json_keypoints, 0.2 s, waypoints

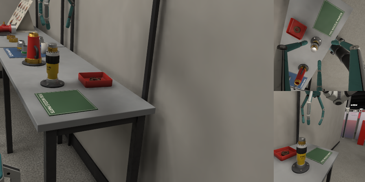R 362 -42 1030, 0 0 -100, -100 -1 0, 99, tips 0 -56 200, 48 28 200, -48 28 200. Base. Camera 131 -1207 1189, 46 83 -33, 89 -45 10
{"arm": {"points": [361.9, -43.0, 1149.7, 421.8, -41.8, 1029.9, 302.8, -43.1, 1029.5], "thumb": [0.0, -55.8, 199.5], "index": [48.5, 28.3, 199.5], "middle": [-48.1, 28.0, 199.7]}, "base": [0.0, 0.0, 0.000]}

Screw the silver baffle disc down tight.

{"arm": {"points": [359.7, -60.4, 1160.0, 419.3, -59.7, 1039.9, 299.7, -61.1, 1040.0], "thumb": [0.0, -56.1, 199.5], "index": [48.8, 28.6, 199.5], "middle": [-48.5, 28.1, 199.7]}, "base": [0.0, -0.1, 0.000]}
